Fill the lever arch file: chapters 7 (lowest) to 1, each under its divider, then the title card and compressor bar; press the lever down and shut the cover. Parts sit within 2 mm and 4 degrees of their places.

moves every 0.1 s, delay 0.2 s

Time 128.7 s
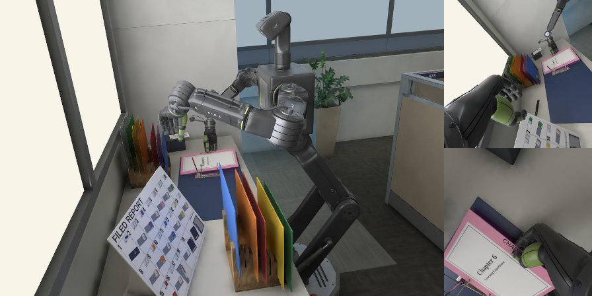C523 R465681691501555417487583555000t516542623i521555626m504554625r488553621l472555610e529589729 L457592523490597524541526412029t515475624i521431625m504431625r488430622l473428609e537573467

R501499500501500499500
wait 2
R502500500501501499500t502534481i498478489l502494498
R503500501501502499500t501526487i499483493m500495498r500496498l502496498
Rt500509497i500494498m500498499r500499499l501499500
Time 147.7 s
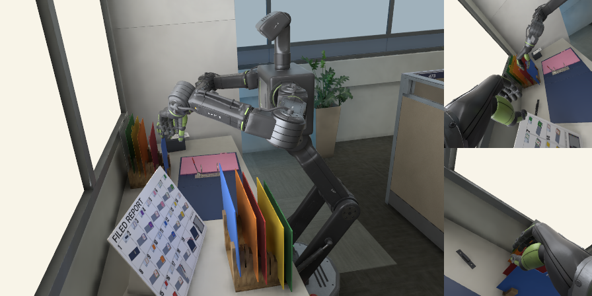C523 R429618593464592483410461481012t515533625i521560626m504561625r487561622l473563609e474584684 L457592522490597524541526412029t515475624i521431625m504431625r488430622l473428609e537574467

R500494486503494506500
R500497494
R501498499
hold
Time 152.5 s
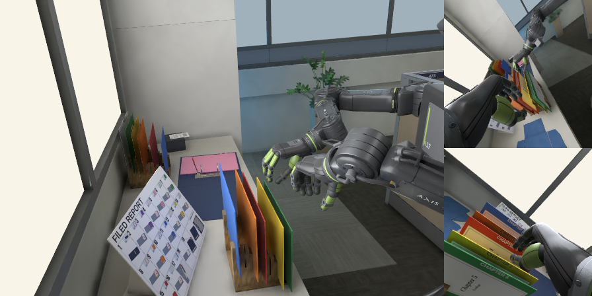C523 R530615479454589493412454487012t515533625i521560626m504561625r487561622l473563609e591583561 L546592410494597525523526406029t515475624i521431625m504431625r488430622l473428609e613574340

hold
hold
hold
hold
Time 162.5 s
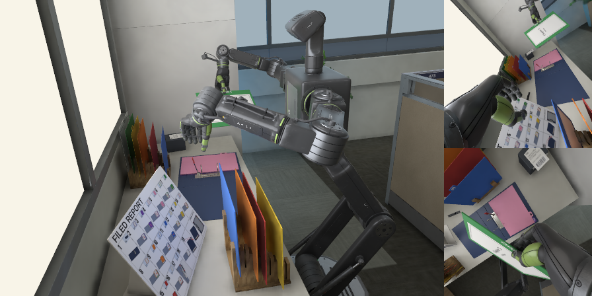C523 R489596682523551417464584541000t515541624i521553625m504553624r487552621l473556608e560576707 L474592502491597524538526411029t515475624i521431625m504431625r488430622l473428609e552574442

B529465508
B525469507
B521474506
B518478505
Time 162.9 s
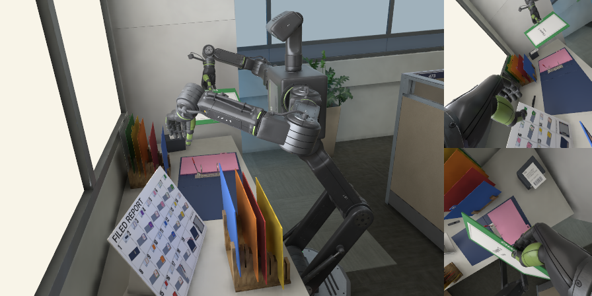C523 R473596695525551417463584540000t515541624i521553625m504553624r487552621l473556608e543576722 L462592514490597524540526412029t515475624i521431625m504431625r488430622l473428609e542574457

R502498498 B514483504
B509489502
B505494501
hold
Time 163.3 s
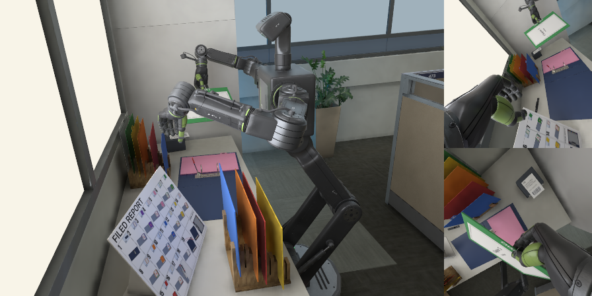C523 R465597701526551418462584540000t515541624i521553625m504553624r487552621l473556608e535576728 L456592520490597523541526412029t515475624i521431625m504431625r488430622l473428609e537574463

hold
hold
hold
hold
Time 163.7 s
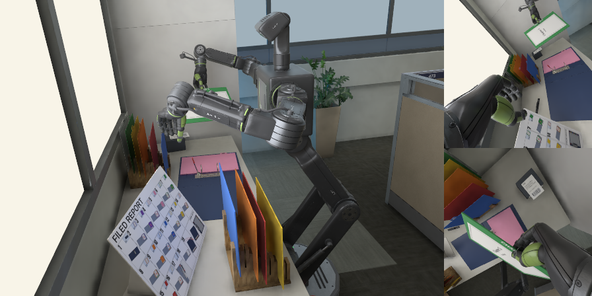C523 R465596701526551418462583540000t515541624i521553625m504553624r487552621l473556608e534576729 L456591520489597524541526412029t515475624i521431625m504431625r488430622l473428609e536574464

hold
hold
hold
R502502499499501500500
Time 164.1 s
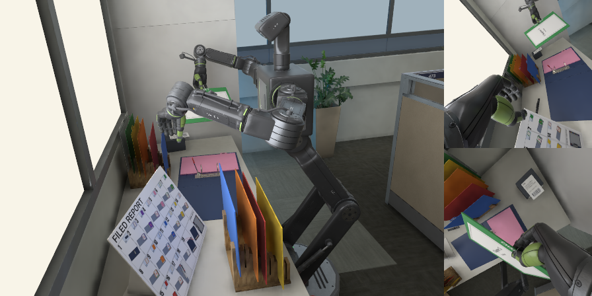C523 R464596701526551418462584540000t515541624i521553625m504553624r487552621l473556608e534576729 L456592520490597524541526412029t515475624i521431625m504431625r488430622l473428609e536574464

R502506499498501499500
R502513498497502498500
R501519498495502498500
R502526497494503497500
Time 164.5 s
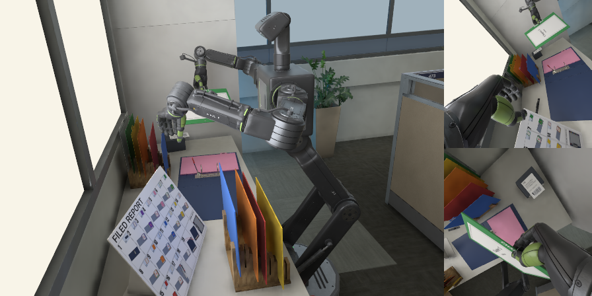C523 R465600701525548416464585538000t515541624i521553625m504553624r487552621l473556608e535576729 L456592520489597524541526412029t515475624i521431625m504431625r488430622l473428609e536574464

R502530497493504497500
R503535496492505496500
R503538496491506496500
R503538496491506496500
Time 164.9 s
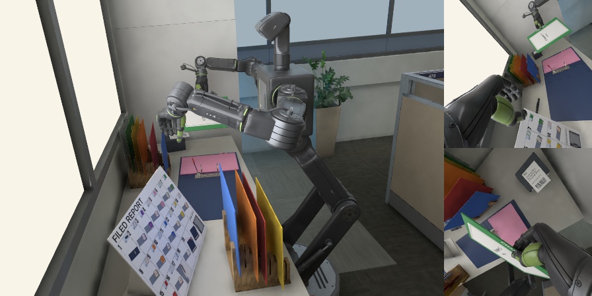C523 R464613699522538410470590531000t515541624i521553625m504553624r487552621l473556608e538577729 L456592520490597524541526412029t515475624i521431625m504431625r488430622l473428609e536574464

R503538496491505496500
R502539496491505496500
R502539496491505496500
R503538495492505496500
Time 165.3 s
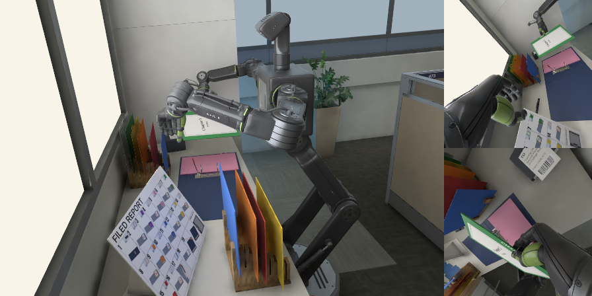C523 R465631697516522404478596519000t515541624i521553625m504553624r487552621l473556608e537578729 L456592520490597524541526412029t515475624i521431625m504431625r488430622l473428609e536574464

R503538495492505496500
R503538495491506496500
R502538495491506496500
R502536495492505496500
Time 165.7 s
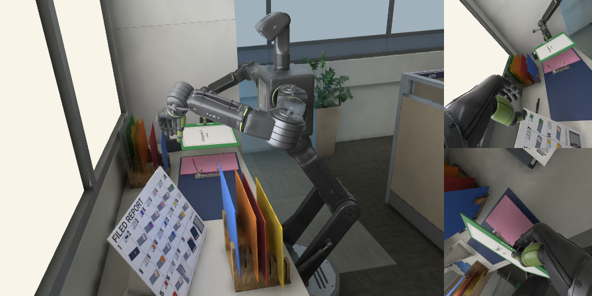C523 R465648695510508401485599507000t515541624i521553625m504553624r487552621l473556608e531582728 L456592520490597524541526412029t515475624i521431625m504431625r488430622l473428609e536574464

R503533496493504497500
R503527496494504497500e483515494
R502521497495503498500
R501514497496502499500
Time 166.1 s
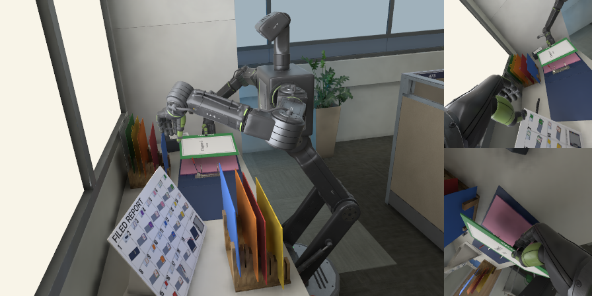C523 R465661694504499400490599498000t515541624i521553625m504553624r487552621l473556608e523589726 L456592520490597524541526412029t515475624i521431625m504431625r488430622l473428609e536574464

R502510498
R502504499499501499500
hold
hold
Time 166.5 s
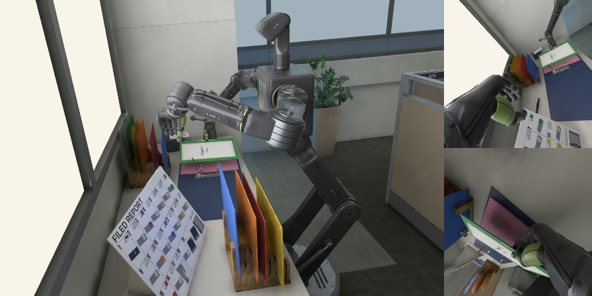C523 R465665693502495400491599495000t515541624i521553625m504553624r487552621l473556608e520592724 L456592520490597524541526412029t515475624i521431625m504431625r488430622l473428609e536574464

hold
Rt505540476i498477488r500499500
hold
hold
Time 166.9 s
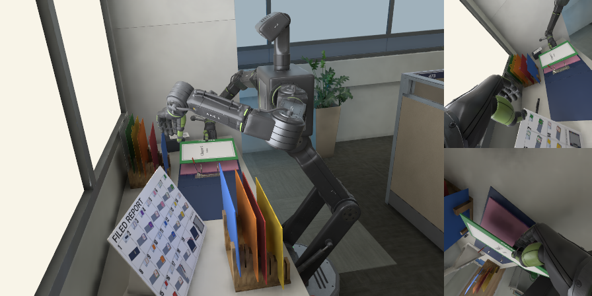C523 R465665693502495400491599495000t515541624i521553625m504553624r487552621l473556608e520592724 L456592520490597524541526412029t515475624i521431625m504431625r488430622l473428609e536574464

R501499498
R501500497499500500500
R502502496499501499500
R502503495499501499500
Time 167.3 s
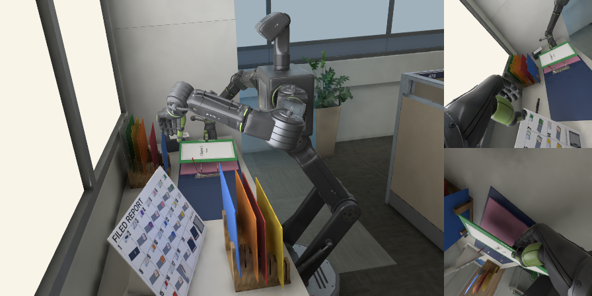C523 R465666692502495400491599494000t515541624i522552625m504553624r487553621l473556608e520592724 L456592520490597524541526412029t515475624i521431625m504431625r488430622l473428609e536574464

R502503494499501499500
R502503493499501498500
R502503495
R501502497
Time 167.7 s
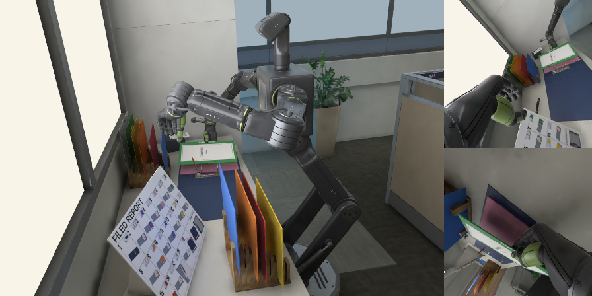C523 R465668690500494400494600494000t515541624i522552625m504553624r487553621l473556608e520593724 L456592520490597524541526412029t515475624i521431625m504431625r488430622l473428609e536574464

R501504499499500500500
R501507500
R501508501m500495498r501497499
R501508501
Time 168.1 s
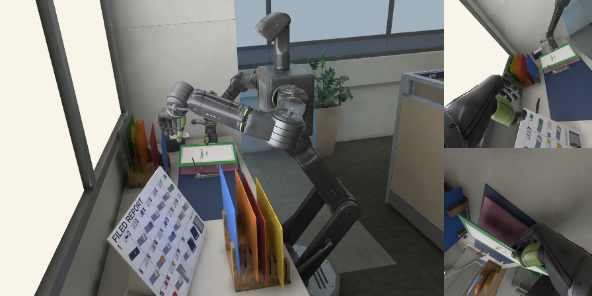C523 R465671690500493400494600493000t515541624i522552625m504553624r487553621l473556608e520596723 L456592520490597524541526412029t515475624i521431625m504431625r488430622l473428609e536574464

R501506500505500500500e505503501
R501505500511501500500e511494505
R501505500516501501500
R501506500519500501500
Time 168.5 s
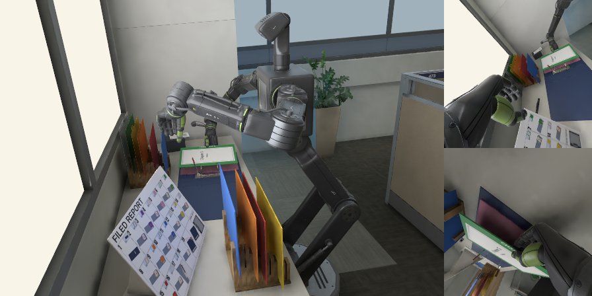C523 R465674690499504400494600504000t515541624i522553625m504553624r487553622l473556608e521596724 L456591520490597524541526412029t515475624i521431625m504431625r488430622l473428609e536574464

R501506500521500500500
R500505499521500500500
R500504499521500501500t505538477m501493497r501495498
R501503499521500501500
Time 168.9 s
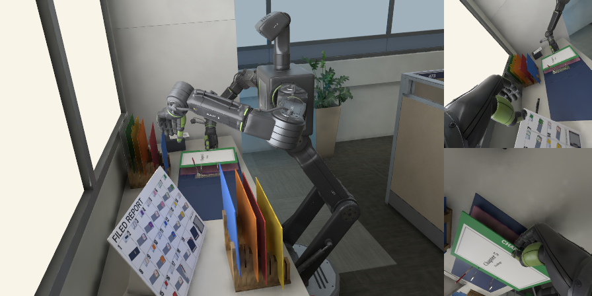C523 R465678690499533406494594533000t515542624i522554626m503554625r487554622l472557609e525590726 L456592520490597524541526412029t515475624i521431625m504431625r488430622l473428609e536574464

R501502499518500500500
R500501499515500500500
R500501500509500500500
Rt505537478i497472486l502495499
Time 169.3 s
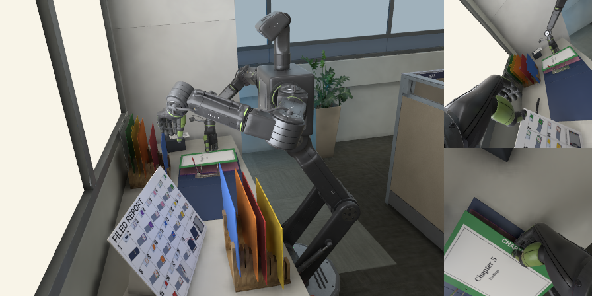C523 R465680690499553415494585553000t516542624i522556626m504554626r488554623l472560609e527586727 L456592520490597524541526412029t515475624i521431625m504431625r488430622l473428609e536574464

hold
hold
hold
R502500501500501499500
R502500501498501499500
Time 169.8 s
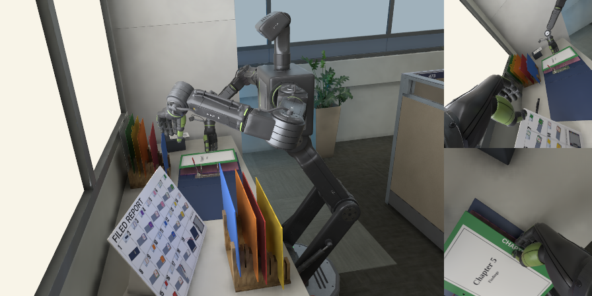C523 R465680690499554416493584554000t515542624i521557626m504554626r487555623l473561610e527586727 L456592520490597524541526412029t515475624i521431625m504431625r488430622l473428609e536574464

R502499501497501499500
R502498501496500499500t505536479m501492495r500493497
R501496502494500499500
R501496501493501499500
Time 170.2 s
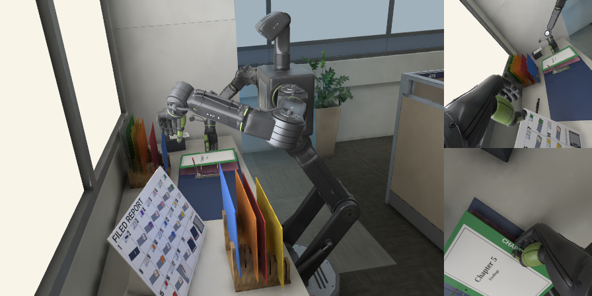C523 R465679690499548412494588548000t516543623i521556626m504554626r487554623l473560609e527587727 L456592520490597524541526412029t515475624i521431625m504431625r488430622l473428609e536574464

R501496501493501499500
R501496501493500499500
R501495501492500500500
R501495501492501500500
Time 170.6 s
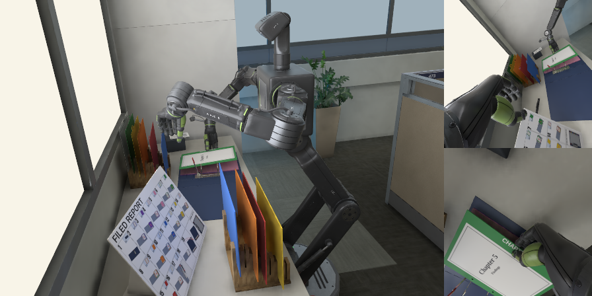C523 R465677690499535406495593535000t516543623i521554626m505554625r486552622l474556609e527588727 L456592520490597524541526412029t515475624i521431625m504431625r488430622l473428609e536574464

R501494500492501500500
R501494499492500500500l499500500
R501493499491500500500
R501492499491500500500
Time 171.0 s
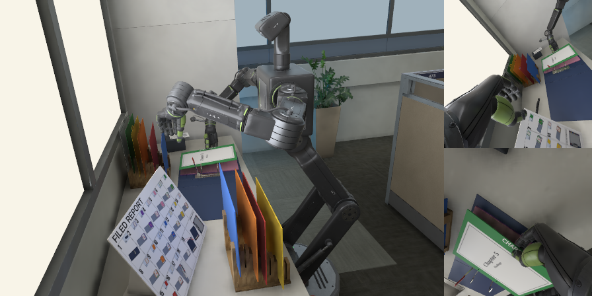C523 R465675690499525403495597525000t516543623i521555626m505554625r487552622l474556608e526589726 L456592520490597524541526412029t515475624i521431625m504431625r488430622l473428609e536574464

R501492499491500500500
R501492499491500500500
R501492499491500500500
R501492499491500500500
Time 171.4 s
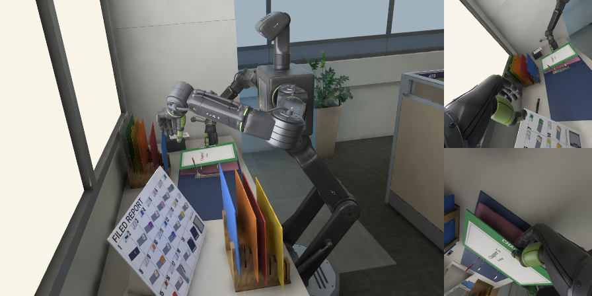C523 R465671690498512401495599512000t516542624i521554626m505553624r487551621l473556608e525591726 L456592520490597524541526412029t515475624i521431625m504431625r488430622l473428609e536574464

R501492499492499500500
R501493500493499500500
R501494500494500500500t504537479i498475487m500494498r501497499
R501495500495500500500
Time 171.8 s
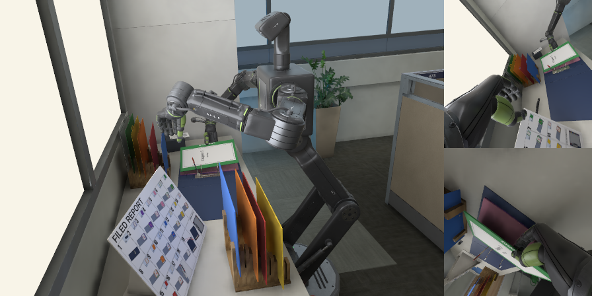C523 R465668689499499400495600499000t516541624i521554626m505553624r487551621l473556608e524593725 L456592520490597524541526412029t515475624i521431625m504431625r488430622l473428609e536574464

R501496500497500500500
R501498500498500500500
hold
R501499499
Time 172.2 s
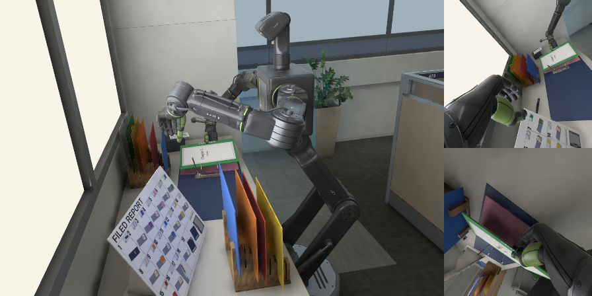C523 R465667690499495400495600496000t516541624i521553625m505553624r487551621l473556608e523594725 L456592520490597524541526412029t515475624i521431625m504431625r488430622l473428609e536574464

hold
hold
hold
hold
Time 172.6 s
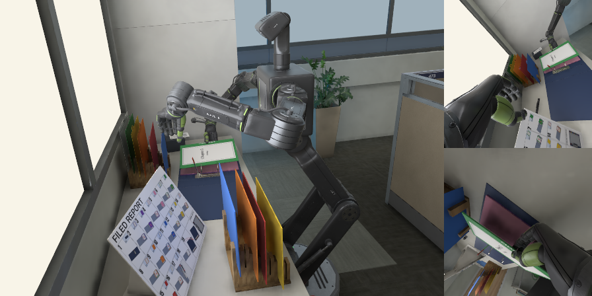C523 R465667690499495400495600496000t516541624i521553625m505553624r487551621l473556608e523594725 L456592520490597524541526412029t515475624i521431625m504431625r488430622l473428609e536574464

hold
hold
R501499500499500501500
R501500500498501502500
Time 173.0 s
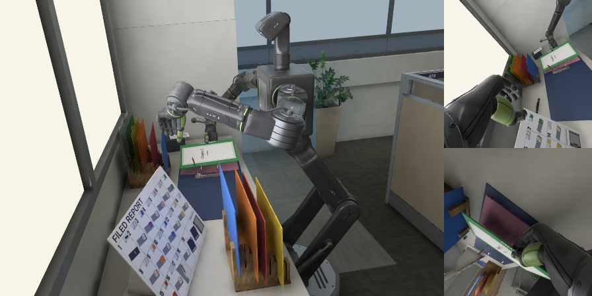C523 R465667690499495400495600495000t516541624i521553625m505553624r487551621l473556608e523594725 L456592520490597524541526412029t515475624i521431625m504431625r488430622l473428609e536574464

R501501500
R502501500498500502500
R502500499498500502500
R502500499498500502500
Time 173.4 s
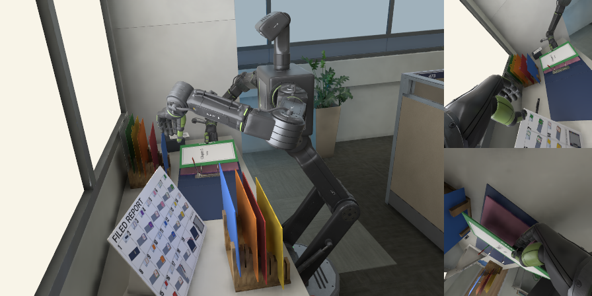C523 R466668690499493400492599493000t516541624i521553625m505553624r487551621l473556608e523595724 L456592520490597524541526412029t515475624i521431625m504431625r488430622l473428609e536574464

R501500500
R501504501
R501507501e500509497
R501508500e501511497
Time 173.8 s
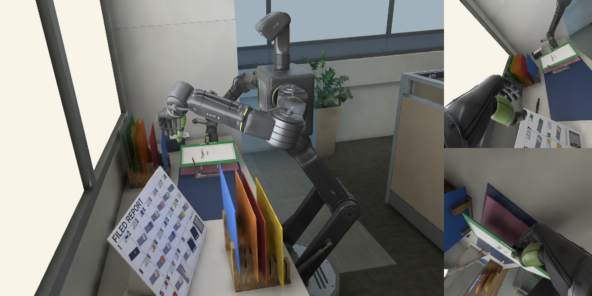C523 R466670690499492400490599492000t516541624i521553625m505553624r487551621l473556608e523596724 L456592520490597524541526412029t515475624i521431625m504431625r488430622l473428609e536574464

R501508500500501500500e500509498
R501506500505500500500e503501501
R501504500510500500500
R501505501516500500500
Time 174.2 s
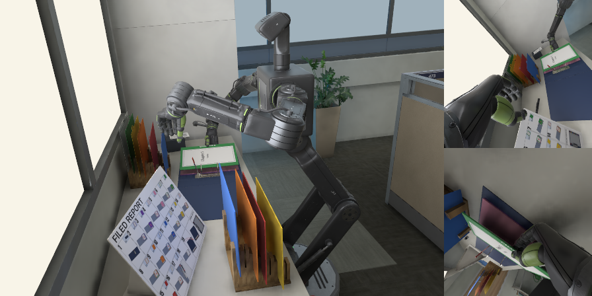C523 R466673690499495400490599495000t516541624i521553625m505553624r487551621l473556608e524599724 L456592520490597524541526412029t515475624i521431625m504431625r488430622l473428609e536574464

R500506501520500500500t504538478i498477488r501496498
R500506500521500500500
R501505500521500500500
R501503500522500500500
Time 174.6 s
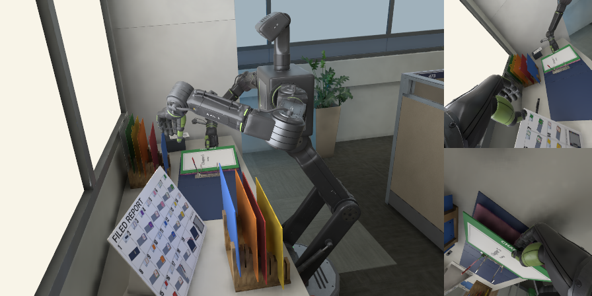C523 R466677690499522402491597522000t516542624i521553626m505553625r487552622l473556608e527593726 L456592520490597524541526412029t515475624i521431625m504431625r488430622l473428609e536574464

R500502499521500501500
R500502499518500501500
R501501499514501500500t504536479i498475487m500493496r501493497
R501500500509501499500
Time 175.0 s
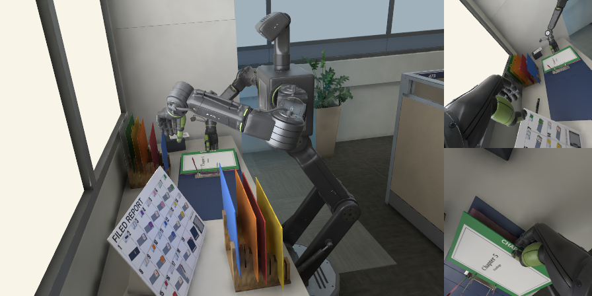C523 R465680690498550413491586549000t515542624i521554626m505554625r487554622l472558609e529588727 L456592520490597524541526412029t515475624i521431625m504431625r488430622l473428609e536574464

R501500500
hold
Rt504535480r502492496l501496499
hold
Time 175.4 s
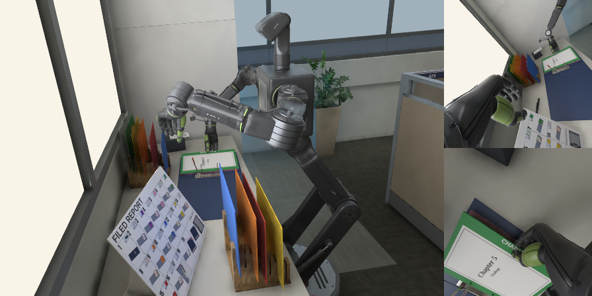C523 R466680690498555417491583555000t516542624i521554626m504554625r487554623l472559609e529587728 L456592520490597524541526412029t515475624i521431625m504431625r488430622l473428609e536574464

hold
R502500500t502528486i498481491m500494497r501494497l501497499
Rt500510497i499493498m500498499r500498499l500499500
Rt500499500i499501500m500501500r500501500l500501500
Rt500497500i499503500m500503500r500503500l500503500
Rt500496499i500504499m500506499r500505500
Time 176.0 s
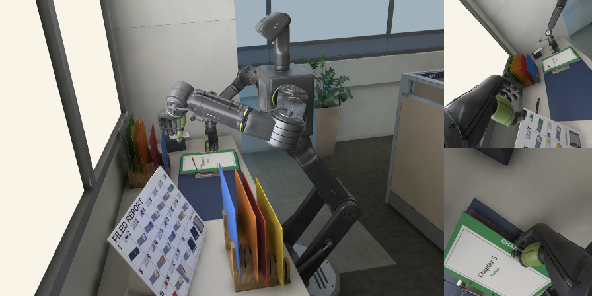C523 R466680690498555417492583555000t516541624i521556626m504554626r487555623l473560610e529587728 L456592520490597524541526412029t515475624i521431625m504431625r488430622l473428609e536574464

Rt500493500i500506499m500509500r500507499l500506500
Rt499492500i500504500m500509501r500505499l500502500
Rt499496500i500501500m500508501r500502499
R501498502t500499500l500498500
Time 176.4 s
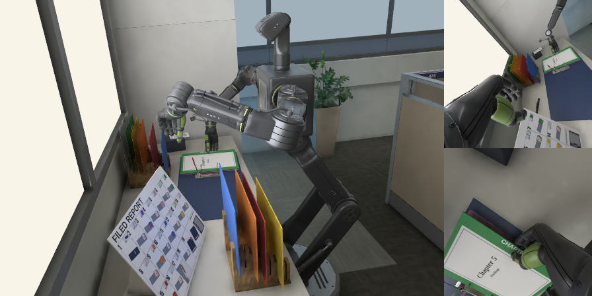C523 R466680691498556417492582556009t516535624i521560625m504558624r487560622l473564609e529587728 L456592520490597524541526412029t515475624i521431625m504431625r488430622l473428609e536574464

R500494517502500501500m499508502
R499487530504500501500
R497477524505500501500m500498501
R494470508505498502500m500494500
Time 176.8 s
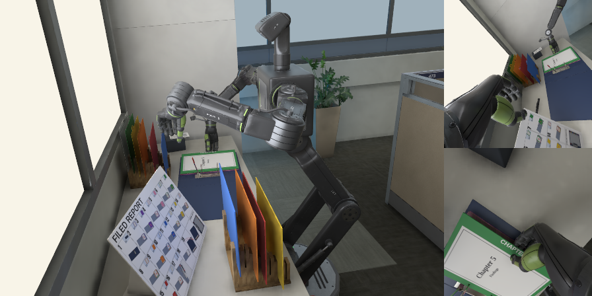C523 R466679696497558419492581558016t515533624i521561626m504566625r487561621l473563609e531585728 L456592520490597524541526412029t515475624i521431625m504431625r488430622l473428609e536574464

R486464495507495505500
R478461488509491507500
R469462481511488510500
R462465476512485513500
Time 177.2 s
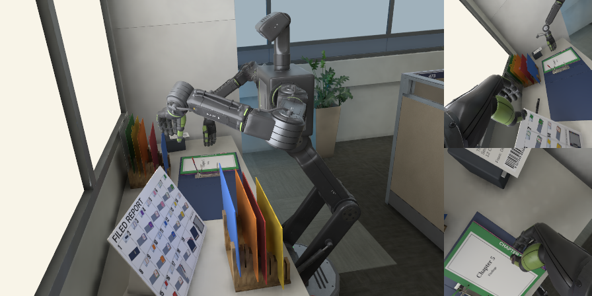C523 R460664698499567426482573566013t515533624i521560626m504561626r487561621l473563609e533581729 L456592520490597524541526412029t515475624i521431625m504431625r488430622l473428609e536574464

R459467473513484514500
R459468473513484515500
R460467473513483515500
R463467473513483515500e472505490
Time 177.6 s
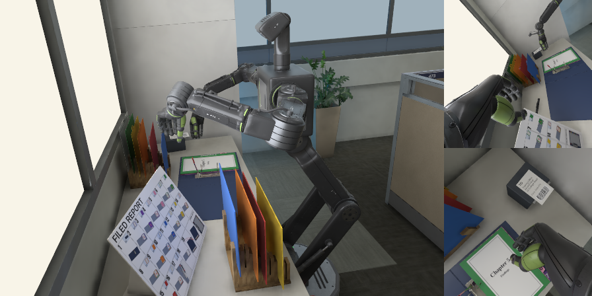C523 R443650688500580441454553571013t515533624i521560626m504561626r487561621l473563609e525585727 L456592520490597524541526412029t515475624i521431625m504431625r488430622l473428609e536574464

R466467473513484516500
R467467473513484516500
R468468473513485515500
R468467474513485516500
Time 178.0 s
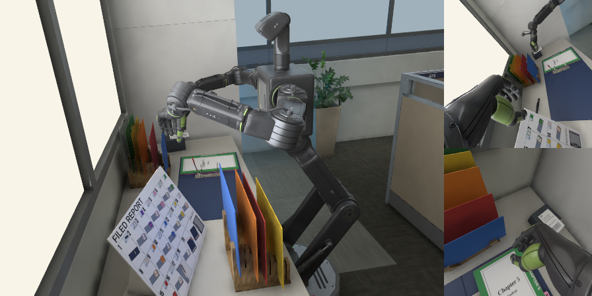C523 R427637678494590458428525565013t515533624i521560626m504561626r487561621l473563609e514587722 L456592520490597524541526412029t515475624i521431625m504431625r488430622l473428609e536574464

R468468474514484516500
R468468474514484516500
R469468474513484515500
R469468474513484515500
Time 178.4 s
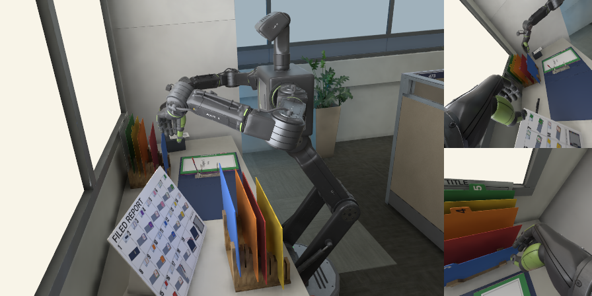C523 R413625668482595473413498550013t515533624i521560626m504561626r487561621l473563609e502588716 L456592520490597524541526412029t515475624i521431625m504431625r488430622l473428609e536574464

R469468475513485516500
R469469476513485516500e480493484
R468471477513483514500e480491483
R467474480512483512500
